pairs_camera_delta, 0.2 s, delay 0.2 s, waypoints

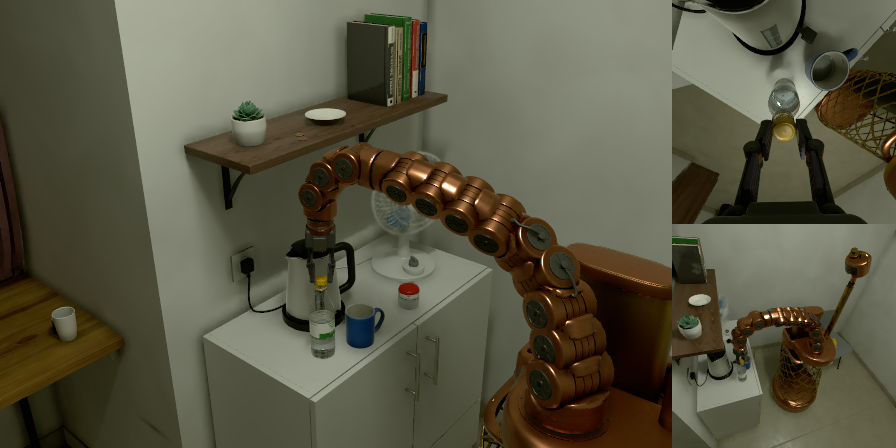R -36 128 1644, 1 90 43, 100 1 -4, 30. Camera 1042, -2 -91 -42

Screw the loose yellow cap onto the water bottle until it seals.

position x=+0 y=+3 z=+2 rotation rx=-0.2 ry=+0.3 rz=-0.6 grip=-30
